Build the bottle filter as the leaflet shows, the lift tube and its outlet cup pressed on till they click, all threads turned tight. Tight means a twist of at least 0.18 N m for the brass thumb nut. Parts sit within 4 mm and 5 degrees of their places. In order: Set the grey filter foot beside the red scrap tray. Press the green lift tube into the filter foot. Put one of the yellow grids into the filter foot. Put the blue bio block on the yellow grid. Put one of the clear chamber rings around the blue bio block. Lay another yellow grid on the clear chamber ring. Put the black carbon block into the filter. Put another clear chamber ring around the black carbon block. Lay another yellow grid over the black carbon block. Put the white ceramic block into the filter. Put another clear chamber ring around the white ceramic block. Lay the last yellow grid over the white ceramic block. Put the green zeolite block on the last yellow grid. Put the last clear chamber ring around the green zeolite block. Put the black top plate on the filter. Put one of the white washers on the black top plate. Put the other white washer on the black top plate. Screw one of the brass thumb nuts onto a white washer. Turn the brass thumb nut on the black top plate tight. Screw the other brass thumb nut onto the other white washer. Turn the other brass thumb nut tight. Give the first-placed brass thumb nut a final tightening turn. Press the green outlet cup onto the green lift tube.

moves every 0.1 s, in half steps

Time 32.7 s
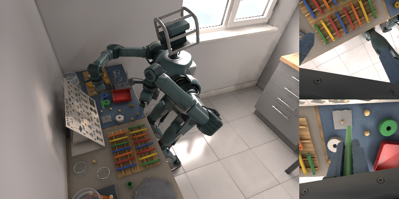C544 R424695461500600499448501585012e438656535 L495662408484598507535500594110e560642369

R476414544502496499500e507438529
R479424538502496499500e512434525
R483434533500496500500e511446523
R488452524e508464516
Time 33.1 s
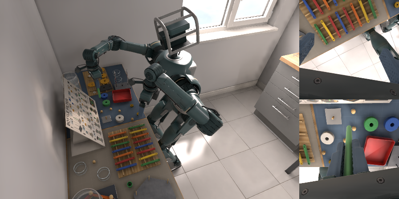C544 R420679470500600499445501583012e440644540 L495662408484598507535500594110e560642369

R491470516500498500500e507474506
R497488508
R498496501
hold
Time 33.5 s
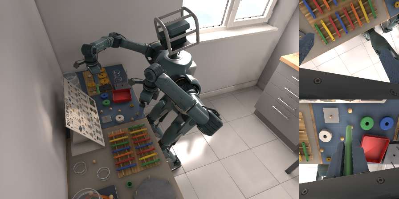C544 R419675472500600499444501583012e441640542 L495662408484598507535500594110e560642369

R500500500
B499500499
B494499491
B483497475
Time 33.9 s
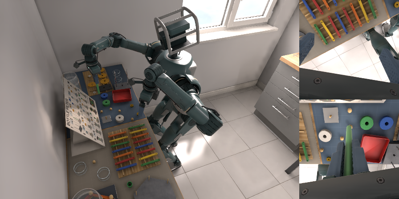C544 R420675473500600499445500583012e442640543 L495662408484598507536499593110e560642369

B470495457
B460495443
B455494434
B454494433
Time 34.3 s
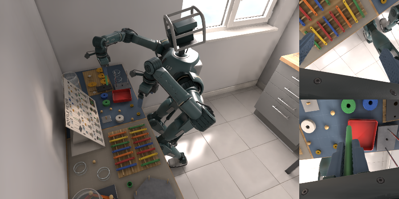C544 R431675499499600499458501591012e463640564 L495662423485598509550500587110e553642375

B457495437
B463496446
B473497461
B486498480
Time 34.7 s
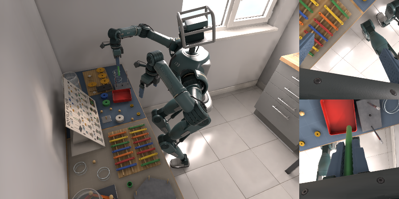C544 R447675523499600499473501596012e488640583 L499661439486598511563500578110e548642381

hold
hold
hold
hold
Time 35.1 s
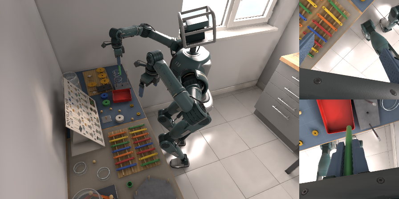C544 R447675524499600499474500596012e490640583 L498662439487598511563500577110e547642382

hold
hold
R499500503
R498500511
R498500527500498500500
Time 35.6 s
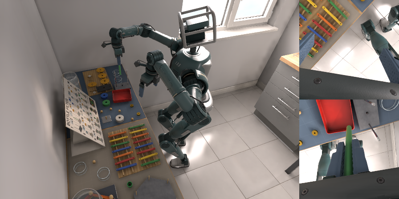C544 R447675525499600499474501597012e490640584 L498662439487598511563500577110e547642382

R493500552500494500500
R490504573500492500500e518490551
R490526573499494498500e519498555
R491550559500496500500
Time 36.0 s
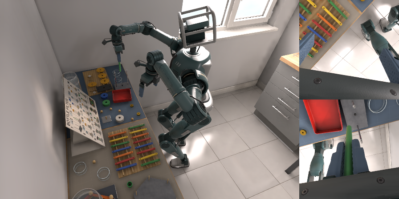C544 R445677538499600499470501595012e493640594 L499662439487598511563500577110e547642382

R495572532502496499500
R498584511
R500586500500500500500
R500580500
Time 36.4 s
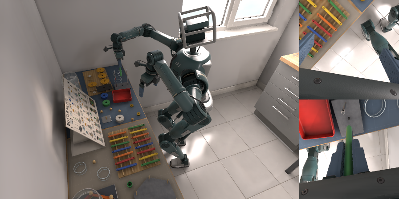C544 R444693542500600500468500595012e493648599 L498662439487598511563500577110e547642382

R500560500
R500538500
R500516500
R500506500
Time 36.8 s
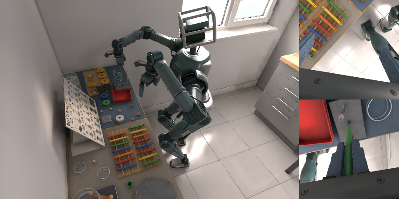C544 R444702542499600499468500595012e492652601 L498662439487598511563500577110e547642382

hold
hold
R500506500
R500516500
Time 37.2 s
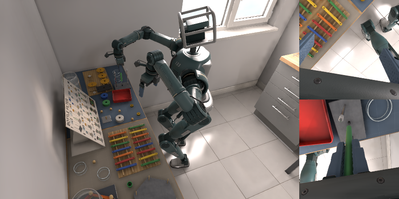C544 R444703542499600499468500595012e492652601 L499662439487598511563500577110e547642382

R503530501
R503536501
R502532499
R500524500
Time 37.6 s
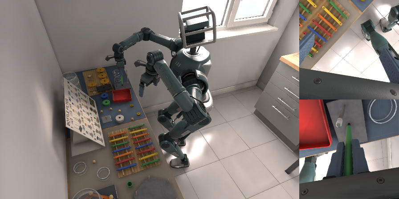C544 R445710542500600499468500595012e492655601 L498662439487598511563500577110e547642382

R500516500
R500514500
R500516500
R500518500
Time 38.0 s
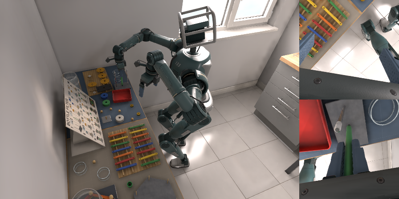C544 R445713542499600499468500595012e492657601 L498662439487598511563500577110e547642382

R500518500
R500518500
hold
hold
R500504500
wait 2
R500512500
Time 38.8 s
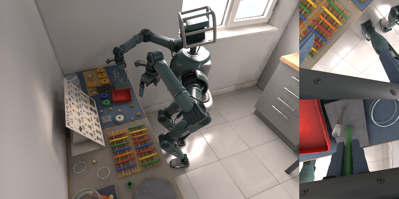C544 R445716542499600499468500595012e491658601 L499662439487598511563500577110e547642382

R500518500
R500526500
R500532500500500500500
R500532500
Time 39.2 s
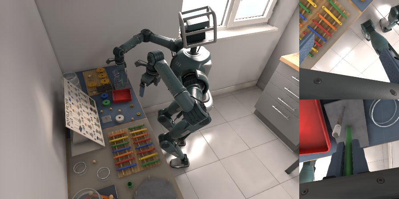C544 R445716542499600499469500595012e491658601 L499661439486598511563500577110e547642382

hold
hold
R500524500
R500514500
R500504500
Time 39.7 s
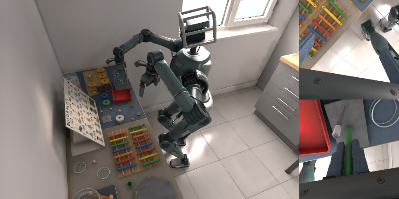C544 R444716542499600499469500595012e491659601 L499662439487598511563500577110e547643382

R500496500
R500494500
hold
hold
R500486500
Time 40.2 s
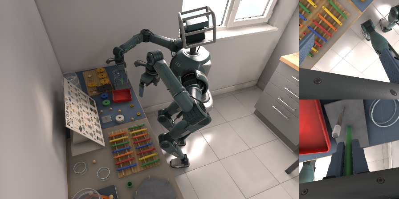C544 R444716542499600500469500595012e491658601 L498662439487598511563500577110e547642382

R500480500
R500476500
R500478500
R500490500
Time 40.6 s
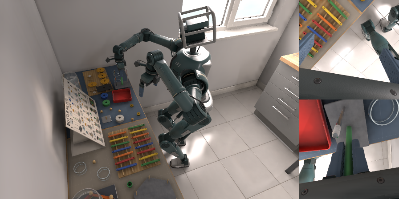C544 R444712542499600499469500595012e492657601 L498662439487598511563500577110e547642382

R500502500
R500512500
R500514500
R502516499
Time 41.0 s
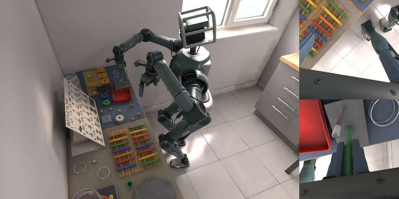C544 R444714542499600499469500595012e492658601 L498662439487598511563500577110e547642382

R502514499
hold
R500502500
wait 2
R500508500
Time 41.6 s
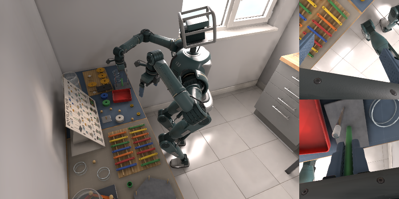C544 R445716542499600499469500595012e492659602 L499662439487598511563500577110e547642382

R500516500
R500524500
R500530500
R500532500
hold
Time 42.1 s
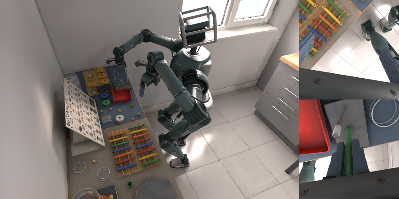C544 R445716542499600499469500595012e491659601 L499662439486598511563500577110e547642382

hold
R500536500
R500542500
R500546500
R501548502
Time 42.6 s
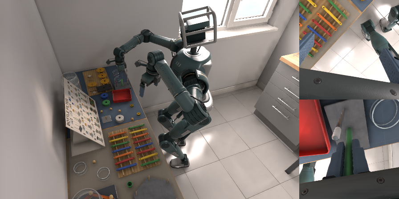C544 R444717542497600499469500595012e491659602 L499662439486598511563500577110e547643382

hold
hold
R503540501
hold
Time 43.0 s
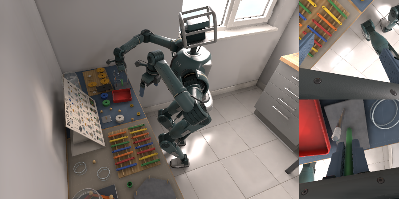C544 R444717542497600499469500595012e491660602 L499662439486598511563500577110e547642382

hold
R503542501
R503546501
R503548501
